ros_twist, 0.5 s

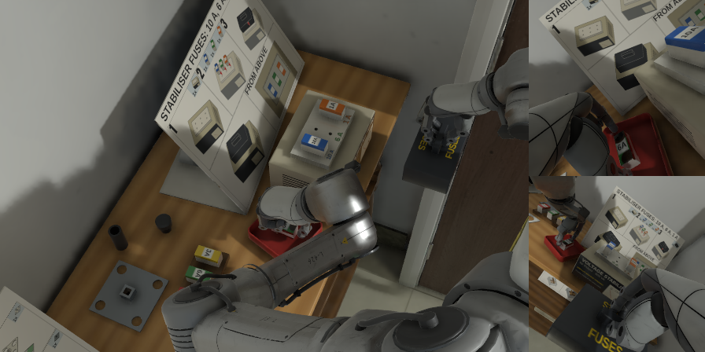R 404 -283 952, 0 0 -100, 93 36 0, 7, tips 17 40 134, 25 63 136, 7 64 135, -10 64 131. L 528 11 851, 1 0 -100, -93 -36 -1, 38, tips 12 -13 134, 16 -89 136, 7 -47 80, -11 -43 71. Camera 60 445 2019, 41 -35 -84, -70 -71 -5

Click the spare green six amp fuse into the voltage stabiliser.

right_twist: {linear: {x: 0.000, y: 0.000, z: 0.000}, angular: {x: 0.00, y: 0.00, z: 0.00}}
right_gripper: {position: 0.000}
right_thumb: {thumb_x: 0.000, thumb_y: 0.000, thumb_z: 0.000}
right_index: {index_x: 0.000, index_y: 0.000, index_z: 0.000}
right_middle: {middle_x: 0.000, middle_y: 0.000, middle_z: 0.000}
right_ring: {ring_x: 0.000, ring_y: 0.000, ring_z: 0.000}
left_twist: {linear: {x: 0.029, y: 0.121, z: 0.117}, angular: {x: 0.00, y: 0.00, z: 0.07}}
left_gripper: {position: 0.039}
left_thumb: {thumb_x: 0.000, thumb_y: 0.000, thumb_z: 0.000}
left_index: {index_x: 0.000, index_y: 0.000, index_z: 0.000}
left_middle: {middle_x: 0.000, middle_y: 0.000, middle_z: 0.000}
left_ring: {ring_x: 0.000, ring_y: 0.000, ring_z: 0.000}
